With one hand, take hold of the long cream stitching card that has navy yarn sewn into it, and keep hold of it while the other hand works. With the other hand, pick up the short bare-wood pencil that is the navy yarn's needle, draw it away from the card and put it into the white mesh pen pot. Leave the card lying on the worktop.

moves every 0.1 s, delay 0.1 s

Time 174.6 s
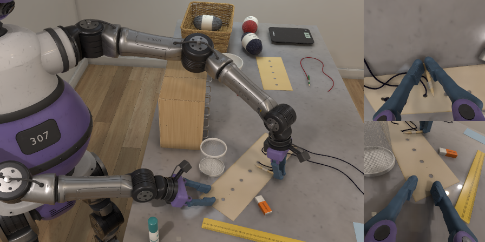C541 R522706406586546520523500403028e398662381 L579707425517598488443500418004e512631482

L502502498500500500500
L501502499
hold
L502501500
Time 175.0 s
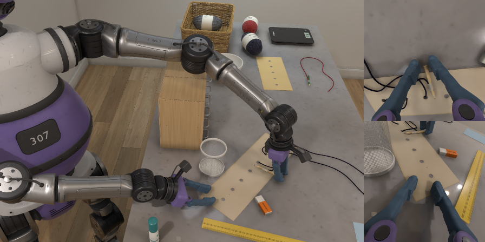C541 R522706406586546520523500403028e398662381 L579707425517598488443500418018e512631482

L502500499
hold
L502503499
L502508500
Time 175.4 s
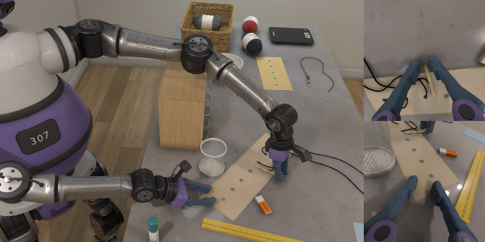C541 R522706406586546520523500403028e398662381 L579706425517598488443500418018e512631481

L501512500
hold
L501505499500500500483
hold
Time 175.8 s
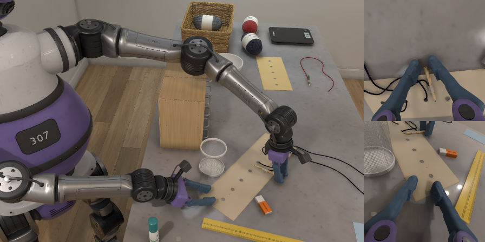C541 R522706406586546520523500403028e398662381 L579708425518598488443500418015e512632481

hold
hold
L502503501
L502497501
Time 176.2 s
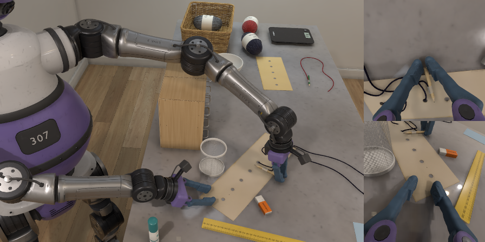C541 R522706406586546520523500403028e398662381 L579708424518598488443500418006e512632481

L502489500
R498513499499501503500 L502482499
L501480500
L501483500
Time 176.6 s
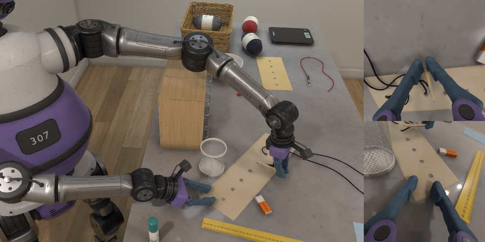C541 R522706406586547520522500403028e398662381 L579701424518598488443500418007e512628483

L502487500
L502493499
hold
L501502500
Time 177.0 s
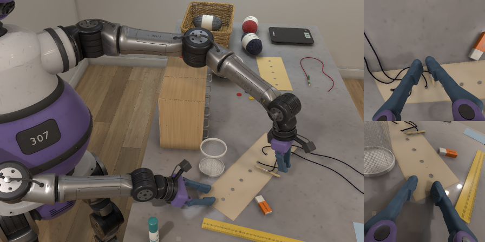C541 R522706406586547520522500403028e398662381 L579697425518598488443500418007e513626484

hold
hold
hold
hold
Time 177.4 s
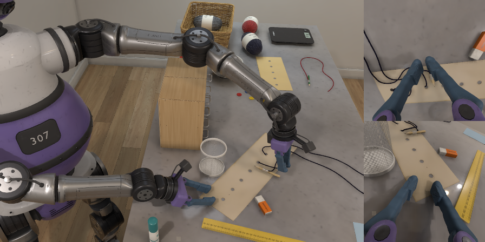C541 R522706406586547520522500403028e398662381 L579697425518598488443500418000e513626484

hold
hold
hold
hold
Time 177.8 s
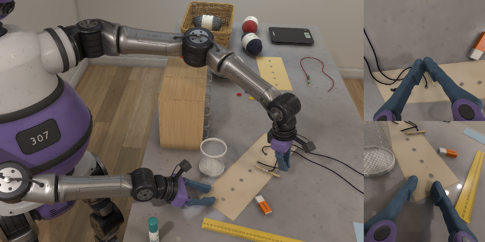C541 R522706406586547520522500403028e398662381 L579697425518598488443500418000e513626484

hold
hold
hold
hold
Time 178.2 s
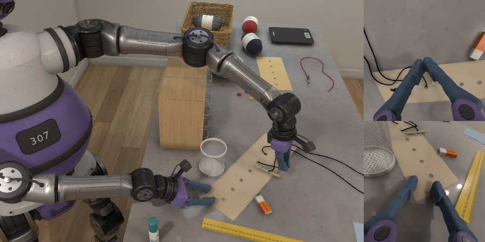C541 R522706406586547520522500403028e398662381 L579697425518598488443500418000e513626484

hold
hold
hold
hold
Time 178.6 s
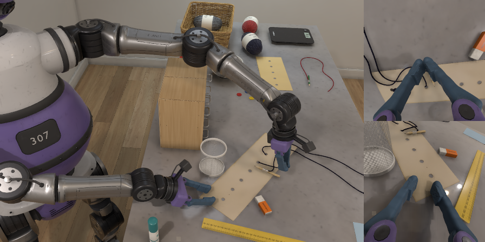C541 R522706406586547520522500403028e398662381 L579697425518598488443500418000e513626484

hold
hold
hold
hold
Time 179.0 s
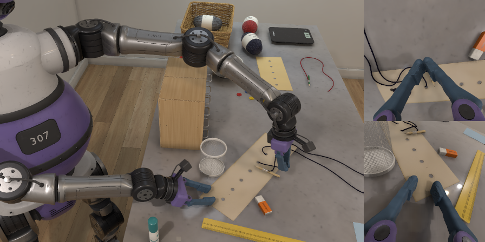C541 R522706406586547520522500403028e398662381 L579697425518598488443500418000e513626484

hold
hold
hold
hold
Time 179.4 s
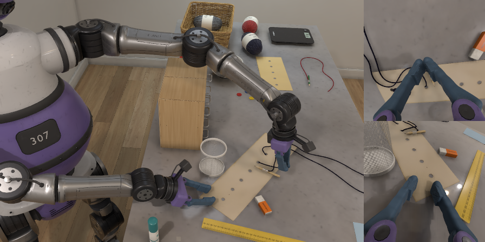C541 R522706406586547520522500403028e398662381 L579697425518598488443500418000e513626484

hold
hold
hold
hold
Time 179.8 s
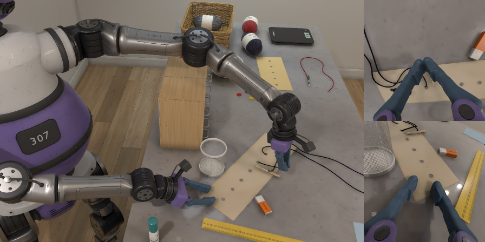C541 R522706406586547520522500403028e398662381 L579697425518598488443500418000e513626484

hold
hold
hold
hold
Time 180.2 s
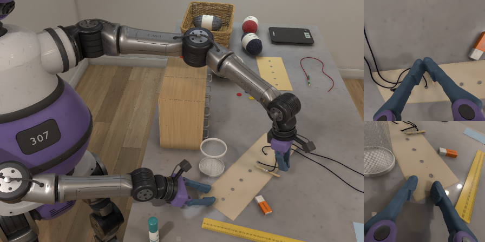C541 R522706406586547520522500403028e398662381 L579697425518598488443500418000e513626484

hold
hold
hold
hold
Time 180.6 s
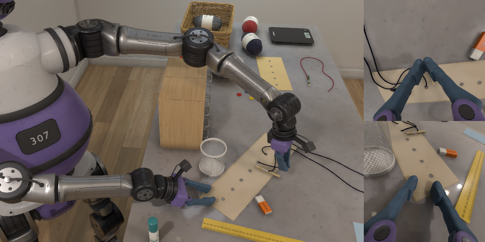C541 R522706406586547520522500403028e398662381 L579697425518598488443500418000e513626484

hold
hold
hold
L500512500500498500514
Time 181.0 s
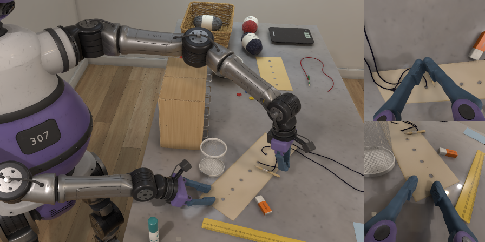C541 R522706406586547520522500403028e398662381 L579697425518598488443500418000e513626484

L499521500500497500519
L499523500500497501500
L500520500
L500518500
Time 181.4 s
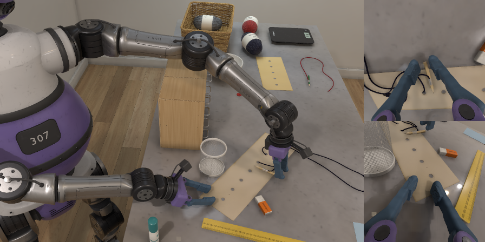C541 R522706406586547520522500403028e398662381 L579705425518598489447500415019e512630483

R499513498 L501515499
L501510499
hold
hold
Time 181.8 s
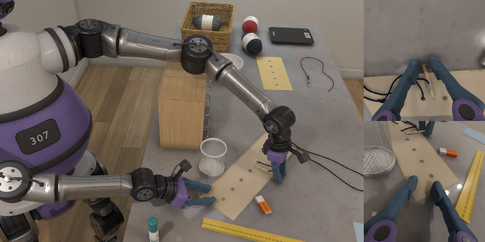C541 R522706406586547520522500403028e398662381 L578708425518598489447500415019e512632482

L502505500500500500491
L502505500500500500491
L502505500501500500491
L501505499501500500492
